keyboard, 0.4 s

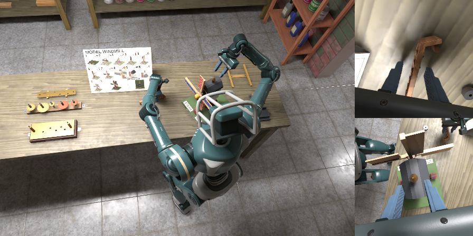R 308 1078 858, -34 92 -21, -55 -1 84, 38. L -40 1446 908, 1 100 -1, 39 -1 -92, 40. Base. Camera 1472, 6 88 46, 100 -7 0

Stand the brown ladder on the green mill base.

L> f4
